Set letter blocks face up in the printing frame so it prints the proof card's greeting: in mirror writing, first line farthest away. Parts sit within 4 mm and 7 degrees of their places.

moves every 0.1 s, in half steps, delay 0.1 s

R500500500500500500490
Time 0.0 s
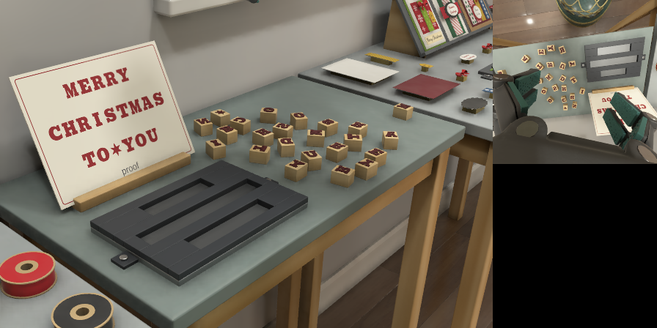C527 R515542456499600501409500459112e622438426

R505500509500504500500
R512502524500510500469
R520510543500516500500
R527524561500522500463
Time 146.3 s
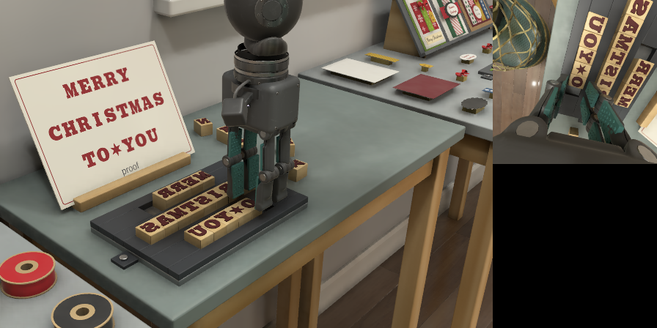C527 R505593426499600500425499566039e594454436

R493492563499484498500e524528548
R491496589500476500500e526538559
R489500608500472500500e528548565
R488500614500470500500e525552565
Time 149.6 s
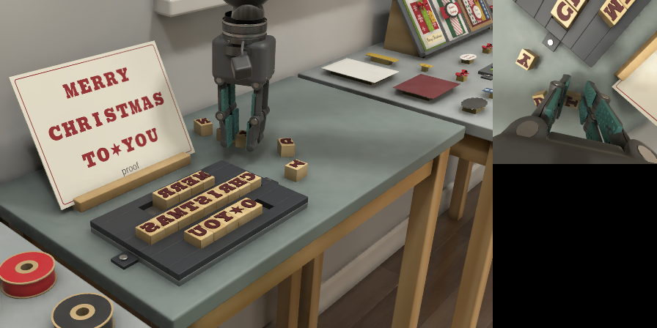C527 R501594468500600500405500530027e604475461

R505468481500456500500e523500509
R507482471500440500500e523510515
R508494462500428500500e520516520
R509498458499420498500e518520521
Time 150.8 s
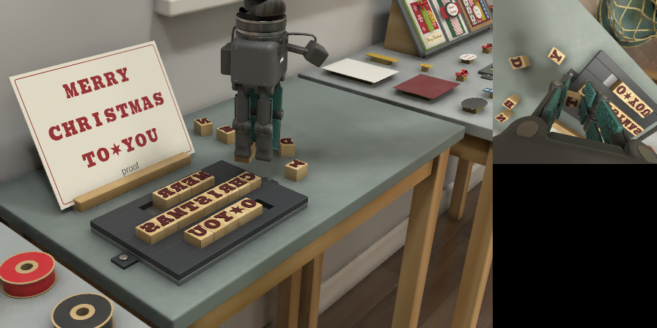C527 R506589444500600501484501401027e614487472

R508500460497418500500e503528516
R508500460499418498500e500526513
R509502461500422500500e499524511
R509502464500428500500e499522511
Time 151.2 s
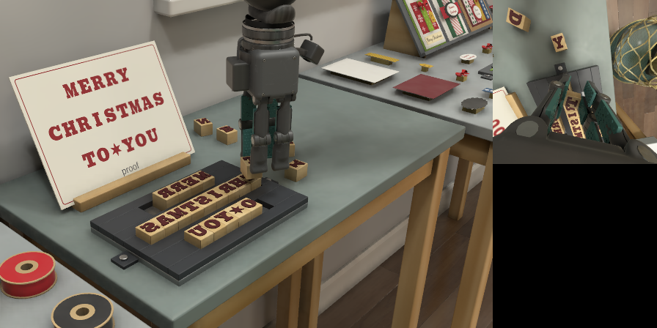C527 R509589434500600500550500413027e615492475

R507506471500440500500e498520510
R505508478500454500500e498516507
R503506487497472500500
R501506492497486500500
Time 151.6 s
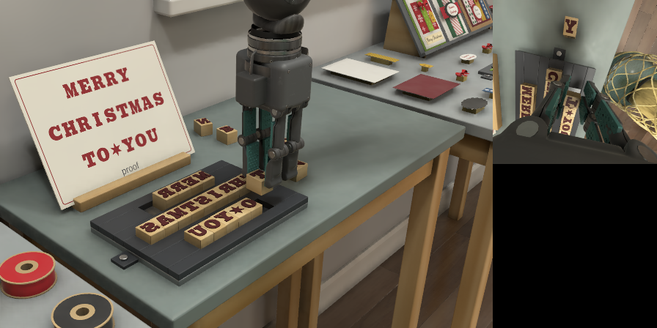C527 R509591430500600500573500431027e614496476

R500504497500494500500
hold
hold
hold
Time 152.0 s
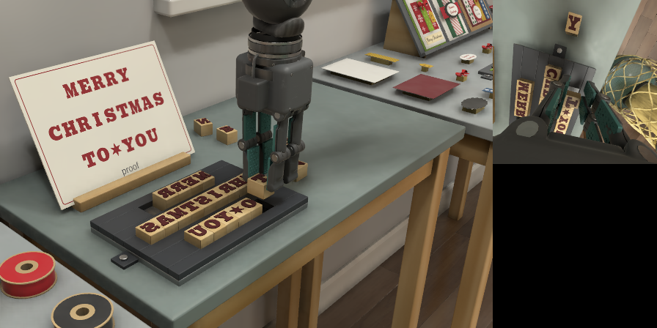C527 R510591430500600500575500433027e614496476

hold
R500510500
R500518500
R500522500
R502520499
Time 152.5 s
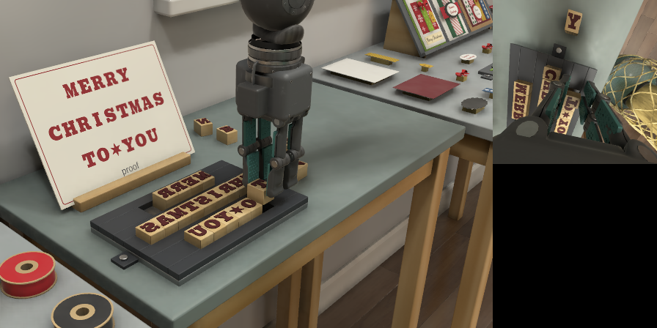C527 R510595430500600500575500433027e613497477

R500520497
R499518498e497512505
Re497512505
hold
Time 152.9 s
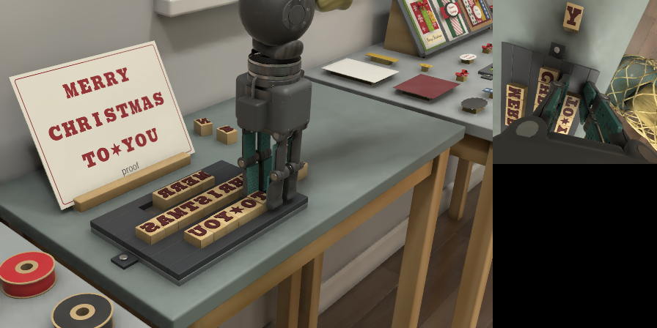C527 R509598430500600500575500433027e612499477

hold
hold
R500500500500500500510
R500500500500500500507
hold
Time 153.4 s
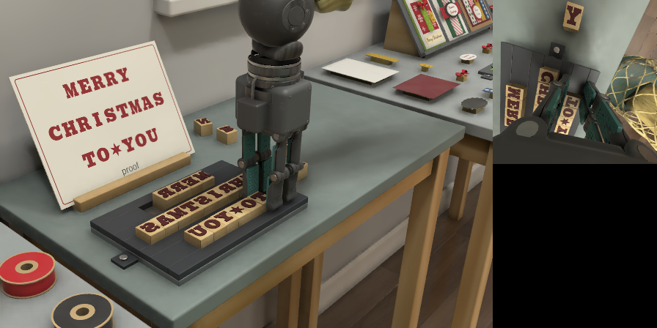C527 R510598430500600500575500433036e612499478

hold
hold
hold
R500480500
R500464500500502500505
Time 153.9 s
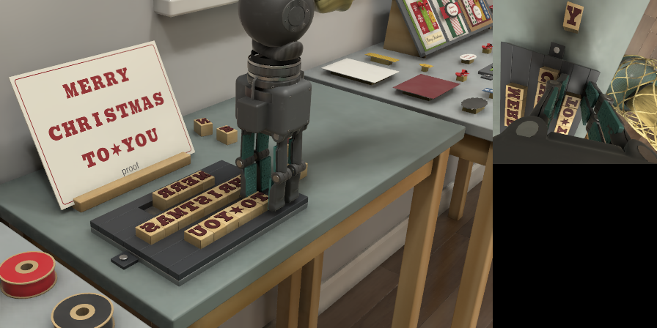C527 R510598430500600500575500433034e612498477

R502468506500512500500
R504482515500524500500e514488498
R506492526500538500500e518490500
R508496535500554500500e520486499
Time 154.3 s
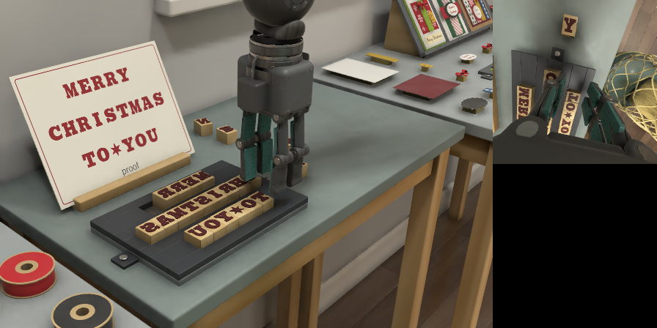C527 R510592433500600500562500421039e616495476

R511496541500566500500e522480495
R512498545502572499500e522478495
R514500548502574499500e522478495
R514500548500574500500e520478493
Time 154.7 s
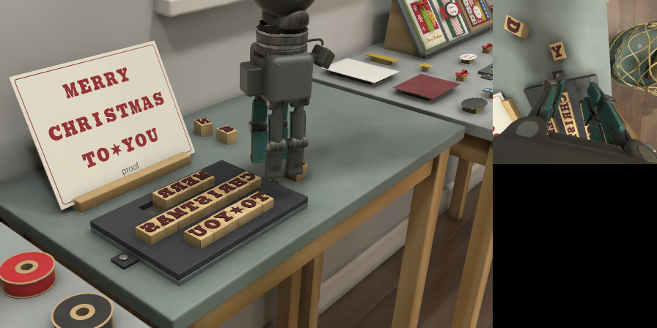C527 R513591441500600500520500402039e620490476

R511498548500576500500e519478492
R511500548502574499500e516478492
R512500542502568499500e514480491
R510500536500560500500e512482493
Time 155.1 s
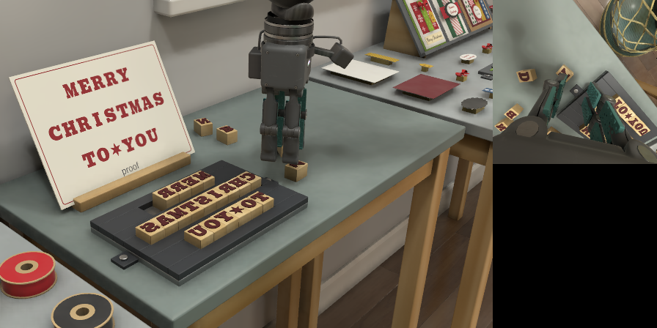C527 R516591452500600500464500407039e624486474

R507502528500546500500e508486494
R504500520502530499500e505490496
R503500510502516499500
hold
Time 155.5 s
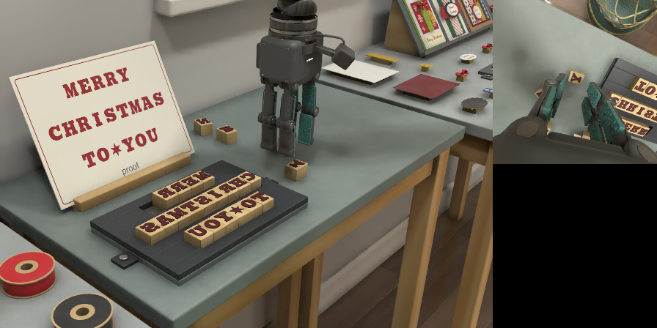C527 R517591458500600500437500422039e625484473

hold
hold
hold
R497520500
R497540500
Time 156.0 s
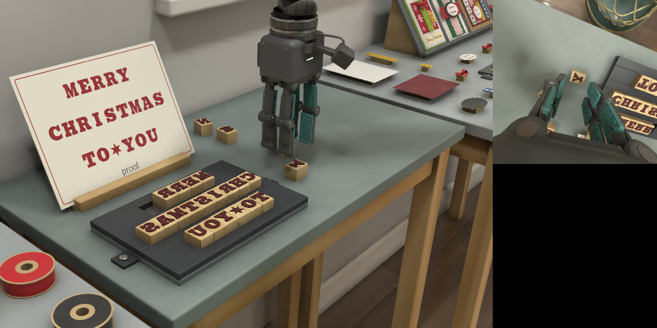C527 R517593458500600500437500423039e625484473

R499542498
R502530499e494516508
R502514499
hold
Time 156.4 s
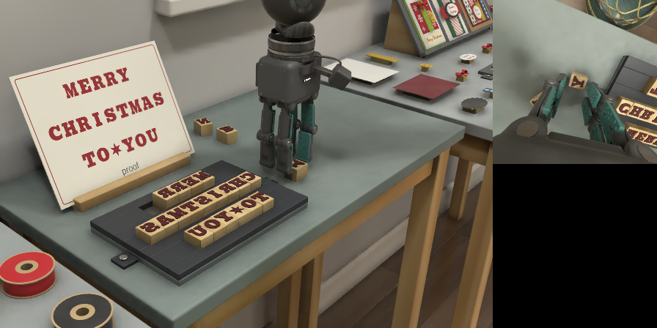C527 R517600457500600500437500423039e623487474

R497500500
R499500498500502500461
R500500500
hold
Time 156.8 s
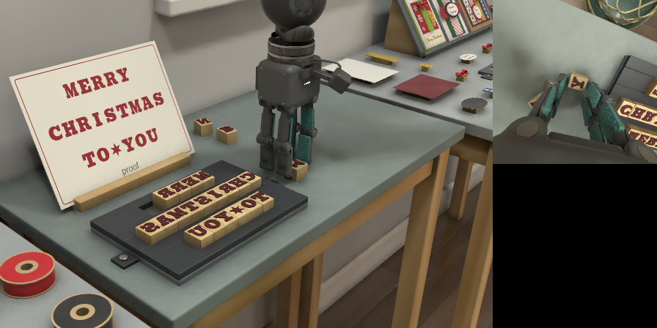C527 R517600458500600500436500423027e622487474

hold
hold
hold
R500482500
R497464497501498502500
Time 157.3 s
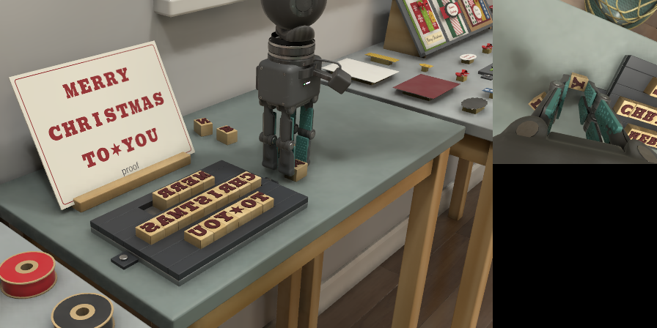C527 R517599458500600500436500423027e623487474

R487454487500486500500
R471456478500474500500e488496495
R448470463500456500500e463510497
R431484446500438500500e438522497
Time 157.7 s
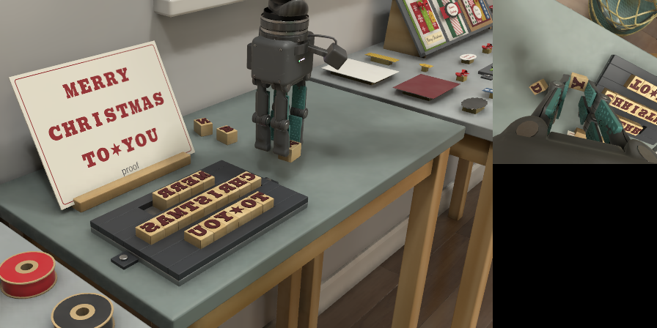C527 R509590451500600500459500409027e619485472

R416494434500424500500e420532494
R410500430498416501500e411538491
R407500426498414501500e408542486
R407500426498416501500e408540480
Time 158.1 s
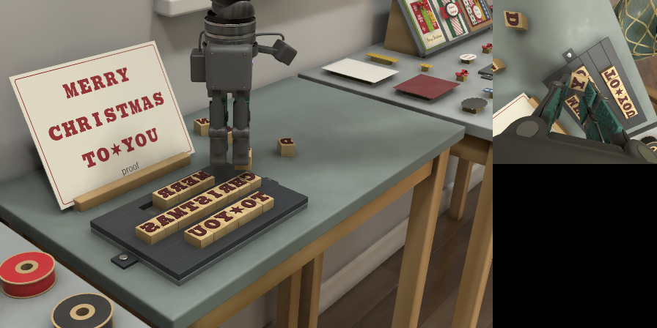C527 R489589436501600500520500402027e600493470

R410502430500418503500e410540476
R418502436500424503500e418542477
R436504449501440502500e435534479
R451508460500454500500
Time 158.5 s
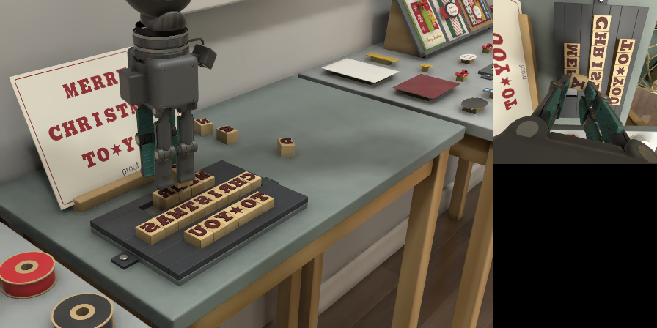C527 R474590424501600500563500423027e582501465

R468508474498470501500
R484508487500484503500
R495504497
R499500498500498500500
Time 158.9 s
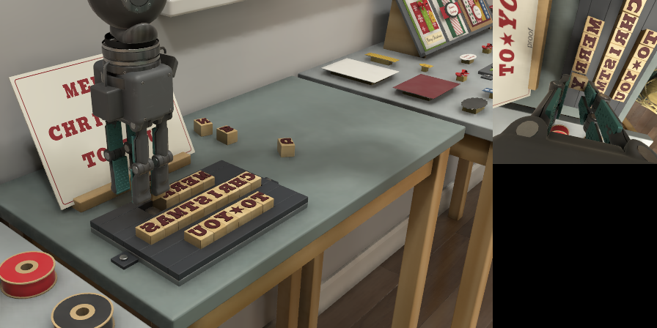C527 R469591420499600500574500433027e578504463

hold
hold
hold
R501510502
R501520502
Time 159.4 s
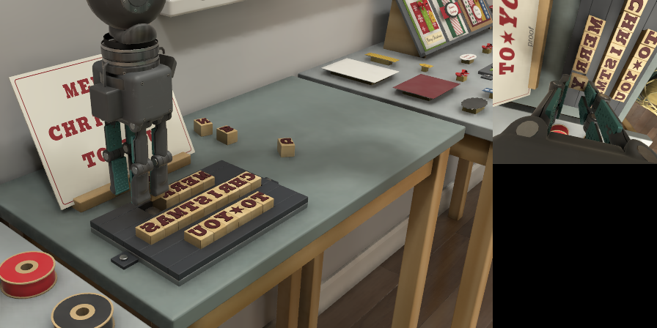C527 R469592420500600500575500433027e577504463

R500524500
R500522500e495516504
R502518499
R501516502
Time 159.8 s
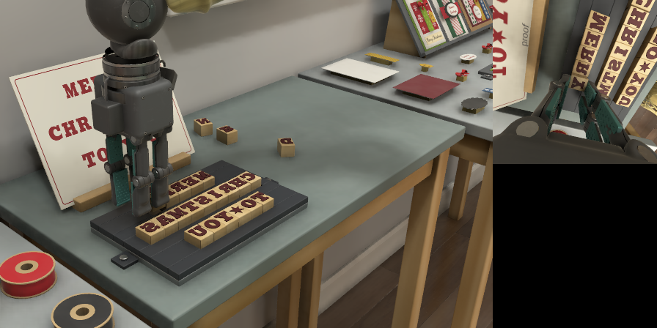C527 R469597420500600500575500433027e576507464

R500510500
hold
hold
hold
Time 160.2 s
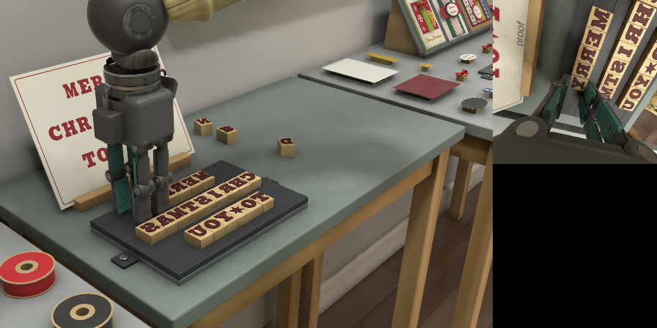C527 R469598421500600500575500433027e576507464

R500500500500500500510
R500500500500500500507
hold
hold
hold
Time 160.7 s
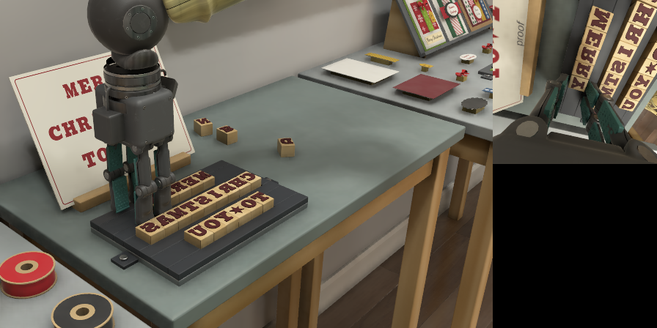C527 R469598421500600500575500433034e576507464

hold
R500480500
R502462499500500500511
R509456492e513480500
R520460483500498500534e517478501
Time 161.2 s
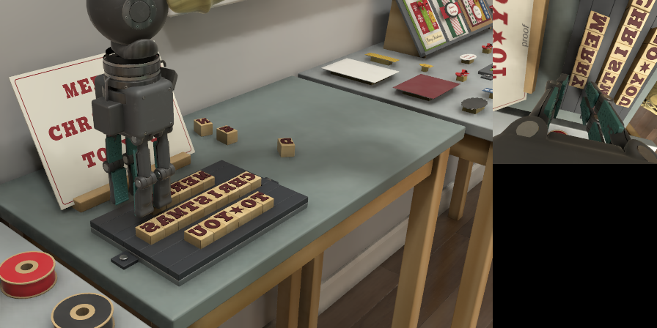C527 R469593420500600500575500433039e578504464

R532450473500496500500e524468501
R545434460500494500537e531458500
R557430450500492500500e537452500
R565432443499492498533e540450498
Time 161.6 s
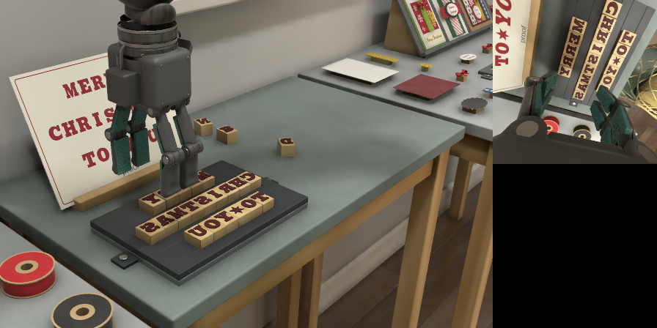C527 R477581413499600500577501436090e585495464

R571444438499494498500e540454498
R575456434499494498500e537462498
R572472437499494498500e530468498
R565486443499494498500e522478498
